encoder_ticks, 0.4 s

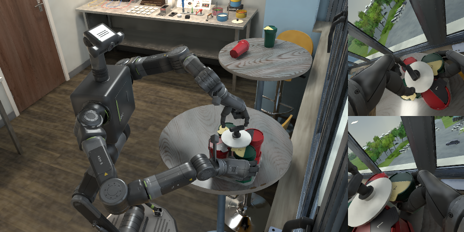R joints 65 53 -63 90 81 -32 63, 610 -183 1131, 18 83 -53, 98 -21 0, 64, tips 15 8 124, 22 87 125, 4 87 125, -12 86 122, -28 83 109. L joints 111 -10 -90 52 73 -90 75, 565 -106 1244, 0 -1 -100, -97 -24 0, 46, tips 15 -5 124, 16 -90 126, 6 -43 74, -10 -40 66, -21 -39 60. Torso joints 392. Base. Camera 591 -1115 2014, -21 78 -59, 98 21 -6
2789,2654,1333,3077,2964,1689,2770,64,15,8,124,22,87,125,4,87,125,-12,86,122,-28,83,109,3307,1933,1024,2640,2875,1025,2898,46,15,-5,124,16,-90,126,6,-43,74,-10,-40,66,-21,-39,60,392,0,0,2048

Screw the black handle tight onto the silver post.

2788,2652,1331,3078,2962,1687,2772,49,15,37,120,21,70,124,5,78,125,-13,82,121,-27,84,109,3302,1814,1008,2439,2860,990,2922,38,15,-12,124,16,-86,126,6,-43,74,-10,-40,65,-21,-39,60,391,0,0,2048
